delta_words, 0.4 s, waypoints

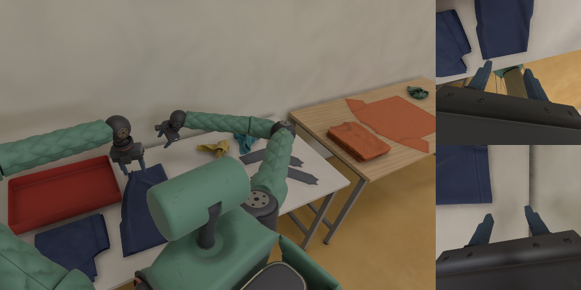R -208 998 1183, -43 88 21, -56 -44 70, 60. L -252 817 780, 18 98 1, 98 -18 8, 60. Base. Camera 1990, 6 65 76, 100 -9 0

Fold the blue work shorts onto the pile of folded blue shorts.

R right 2 down 2 near 12 tipnear 7 cw 5 tipright 8 L down 1 near 1 tipaway 0 B500500500
